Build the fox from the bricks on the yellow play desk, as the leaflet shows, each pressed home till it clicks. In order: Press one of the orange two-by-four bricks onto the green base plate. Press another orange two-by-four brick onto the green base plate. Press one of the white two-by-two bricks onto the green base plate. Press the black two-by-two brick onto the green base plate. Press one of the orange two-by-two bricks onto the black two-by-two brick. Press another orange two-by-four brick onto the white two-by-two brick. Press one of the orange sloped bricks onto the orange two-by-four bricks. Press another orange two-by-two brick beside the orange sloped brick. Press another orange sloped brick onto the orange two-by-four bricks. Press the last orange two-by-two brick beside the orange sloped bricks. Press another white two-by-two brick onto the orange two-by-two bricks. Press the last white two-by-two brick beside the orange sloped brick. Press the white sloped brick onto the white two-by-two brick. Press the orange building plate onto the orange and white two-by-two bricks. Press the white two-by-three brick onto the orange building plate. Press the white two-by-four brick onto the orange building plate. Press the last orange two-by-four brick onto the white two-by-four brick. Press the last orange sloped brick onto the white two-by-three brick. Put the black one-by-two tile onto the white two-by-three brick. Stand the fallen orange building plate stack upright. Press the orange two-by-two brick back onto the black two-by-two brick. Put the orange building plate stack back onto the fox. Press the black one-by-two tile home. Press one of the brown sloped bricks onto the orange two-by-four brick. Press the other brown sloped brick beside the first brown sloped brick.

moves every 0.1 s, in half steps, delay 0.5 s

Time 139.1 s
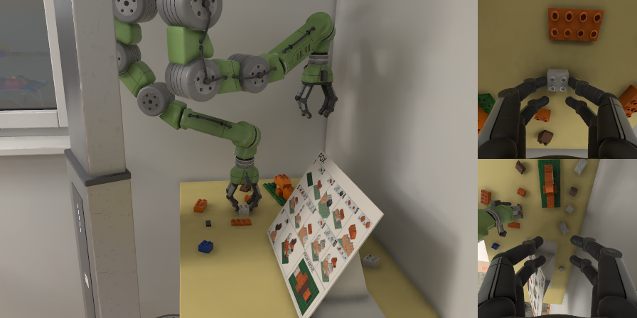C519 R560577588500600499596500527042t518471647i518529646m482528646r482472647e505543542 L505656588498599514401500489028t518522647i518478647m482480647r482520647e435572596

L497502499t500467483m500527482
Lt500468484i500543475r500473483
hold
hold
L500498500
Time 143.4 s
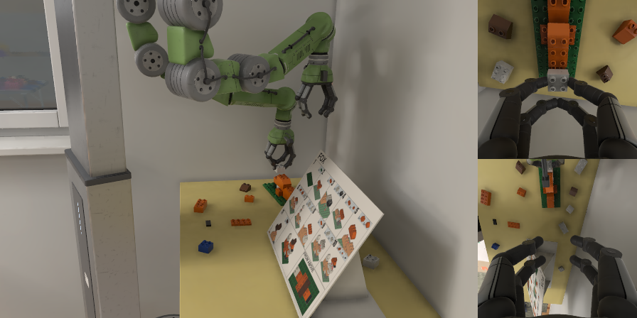C519 R560577588500600499596500527042t518471647i518529646m482528646r482472647e504543542 L539639639495599512404498473025t519521646i518480646m482496641r482505641e469560612

L501514497
L499510498
L499508498
L499508498
L499508498
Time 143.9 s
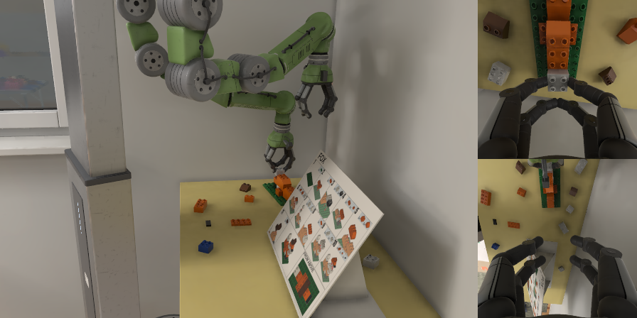C519 R560577588501600499596500527042t518471647i518529646m482528646r482472647e504543542 L539642639496599513404499473025t519521646i518480646m482496641r482505641e469561612

L500510500
L498514501
L498516501
L498518501
L498518501
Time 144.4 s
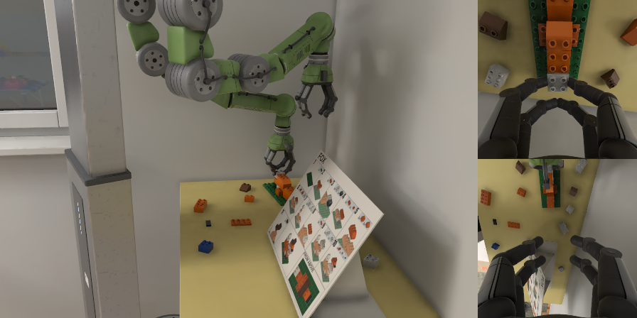C519 R560577588500600499596500527042t518471647i518529646m482528646r482472647e504543542 L539644639496599513404499473025t518521646i518480646m482496641r482505641e470561612

L498518501i500542477
hold
Li500543475
hold
hold
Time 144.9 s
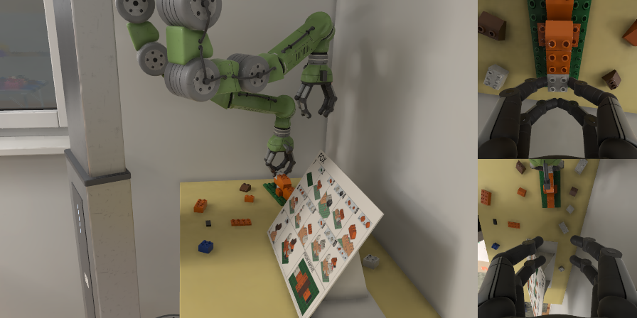C519 R560577588501600499596500527042t518471647i518529646m482528646r482472647e504543542 L539646639496599512404500473024t518521646i518480646m482496641r482505641e471561612

R501500502t500503499i500497499m500497499r500503499 L498514501t500483494i500524491m500514493r500486493
R500494500t500508498i500490498m500490498r500510498 L498512501t500499500i500500501m500501500r500499500
R503478495t500503499i500497499m500497499r500504499 L498510501t500501500i500499500m500499500r500501500
R508466487500498500500t500499501i500502501m500502501r500498501e504446494 L497506499t500501500i500498500r500501500e497500499
R522464463500494500500 L497500499t500501499m500499499r500501499e495504497
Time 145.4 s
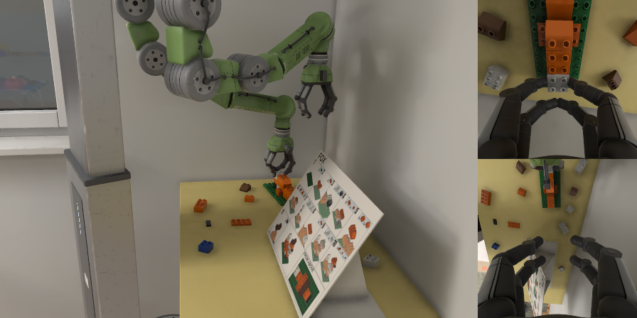C519 R560577588501600499596500527042t518471647i518529646m482528646r482472647e505543542 L539646639496599512404500473024t518521646i518480646m482496641r482505641e471561612

R536470436500490500500 L499496498t500502500i500499500m500498500r500502500
R548480415500488500500 L499498498t500508500i500493500m500485502r500514502
R556490402497486499500 Li500492500m500482504r500517504
R558506399497486499500 L498498501t500504501i500495500m500484504r500516504
R553520405500486500500 L498492501t500499500i500499500m500490502r500510502
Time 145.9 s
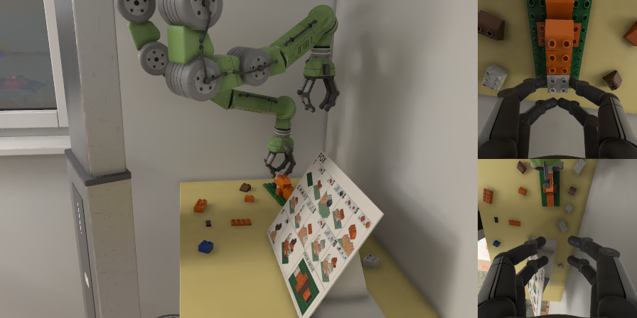C519 R562573587501600499596500528033t518475646i518524645m482524645r482476646e505539541 L539646639496599512404499473029t518523646i518477646m482493642r482508642e471561612

R539548412497484499500 L492476501t500498500m500495501
R526572420497484499500 L479458500498500501500t500499500
R518590425497484499500 L452444501496500499500m500498500r500502500
R513596429499486498500 L427438503493500498500m500499500
R511600429499486498500 L406438503491500499500
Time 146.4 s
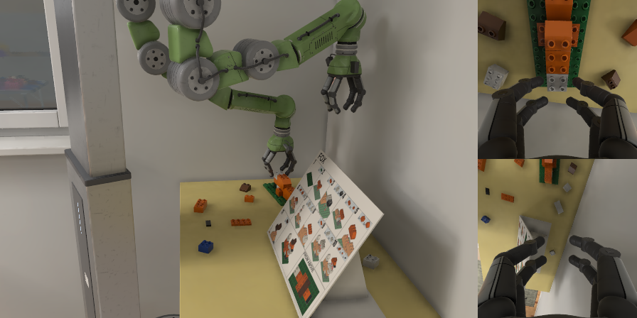C519 R577569562500600499592500540038t518473647i518527647m482527647r482473647e509533533 L539645639496599513404500473044t518531646i518470646m482476646r482525646e470562612

R513602431499484496500 L394440503491500499500
R513604431499484496500 L389440502492500501500
R513602431497486499500e499524477 L396442502492498501500e455490491
R515602430497486499500e505518477 L408450503492498501500
R515602430499484498500 L425462501494500500500
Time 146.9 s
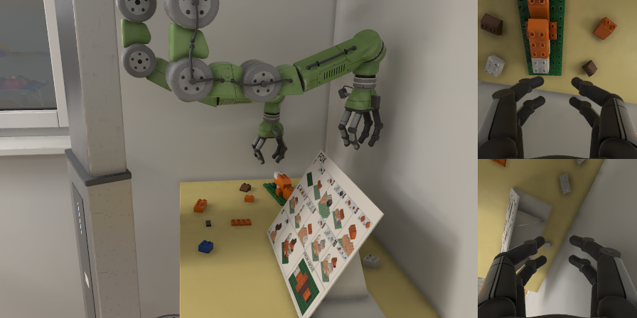C519 R584590540500600498585501553038t518473647i518527647m482527647r482473647e510545524 L527631639498600509404500473042t518529646i518471646m482472646r482529646e457563610

R515602430499484498500 L452478501
R516602432499486496500 L475492502498500501500
R514600439499486496500 L490500501
R510594448499488498500
R508578466499492498500
